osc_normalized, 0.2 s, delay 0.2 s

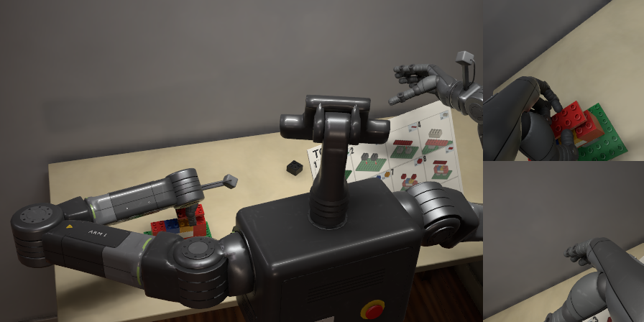R 370 -336 383, 51 74 -43, 82 -57 -1, 96, tips 15 -12 123, 21 106 124, 4 106 125, -13 107 122, -28 104 102. L 407 138 87, 1 -6 -100, -100 9 -1, 16, tips 18 -25 106, 17 -68 107, 6 -45 63, -10 -42 56, -22 -42 51. Base. Camera -701 433 1297, 69 -26 -67, -33 -94 3

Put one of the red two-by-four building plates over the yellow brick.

[0.000, 0.000, 0.000, 0.000, 0.000, 0.000, -1.00, 0.000, 0.000, 0.000, 0.000, 0.000, 0.000, 0.000, 0.000, 0.000, 0.000, 0.000, 0.000, 0.000, 0.000, 0.000, 0.000, 0.000, -0.002, 0.000, 0.000, 0.000, 0.99, 0.000, 0.000, 0.000, 0.000, 0.000, 0.000, 0.000, 0.000, 0.000, 0.000, 0.000, 0.000, 0.000, 0.000, 0.000, 0.000, 0.000, 0.000]
